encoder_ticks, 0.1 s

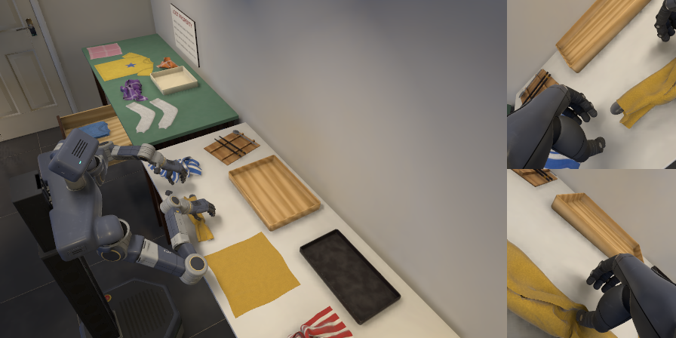R joints 29 62 -88 112 17 -86 71, 486 -32 855, 21 2 -98, 97 10 21, 42, tips 15 17 125, 21 74 125, 4 74 125, -12 75 122, -28 77 109. L joints 64 72 -78 122 55 -81 42, 449 199 902, 0 0 -100, -98 18 0, 34, tips 15 -22 124, 21 -71 126, 4 -71 125, -13 -72 122, -28 -73 109. Torso joints 486. Base. Camera 109 -1141 2159, 38 65 -66, 86 -50 0
2374,2755,1044,3328,2246,1064,2859,42,15,17,125,21,74,125,4,74,125,-12,75,122,-28,77,109,2777,2867,1155,3432,2672,1125,2522,34,15,-22,124,21,-71,126,4,-71,125,-13,-72,122,-28,-73,109,486,0,0,2048

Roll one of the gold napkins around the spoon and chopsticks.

2390,2762,1053,3349,2259,1054,2848,40,15,19,124,21,74,125,4,75,126,-12,75,122,-28,77,109,2777,2867,1155,3432,2672,1125,2522,34,15,-22,124,22,-71,126,4,-71,125,-12,-72,122,-28,-73,109,486,0,0,2048
